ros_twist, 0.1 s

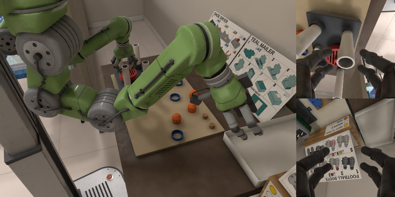R 447 -492 417, 44 -36 -82, 62 78 0, 60, tips 18 -38 147, 18 38 147, -18 38 147, -18 -38 147. L 392 213 225, 6 27 -96, -100 7 -4, 52, tips 18 34 146, 18 -33 146, -18 -34 146, -18 33 146. Base. Camera 64 -731 839, 33 69 -65, 88 -47 -6

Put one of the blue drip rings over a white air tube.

right_twist: {linear: {x: 0.000, y: 0.000, z: 0.000}, angular: {x: 0.00, y: 0.00, z: 0.00}}
right_gripper: {position: 0.060}
right_thumb: {thumb_x: 0.000, thumb_y: 0.000, thumb_z: 0.000}
right_index: {index_x: 0.000, index_y: 0.000, index_z: 0.000}
right_middle: {middle_x: 0.000, middle_y: 0.000, middle_z: 0.000}
right_ring: {ring_x: 0.000, ring_y: 0.000, ring_z: 0.000}
left_twist: {linear: {x: 0.019, y: -0.105, z: 0.185}, angular: {x: -0.08, y: 0.03, z: -0.22}}
left_gripper: {position: 0.073}
left_thumb: {thumb_x: 0.000, thumb_y: 0.012, thumb_z: 0.000}
left_index: {index_x: 0.000, index_y: -0.010, index_z: 0.000}
left_middle: {middle_x: 0.000, middle_y: -0.013, middle_z: 0.000}
left_ring: {ring_x: 0.000, ring_y: 0.012, ring_z: 0.000}
cmd_vel: {linear: {x: 0.000, y: 0.000}, angular: {z: 0.00}}
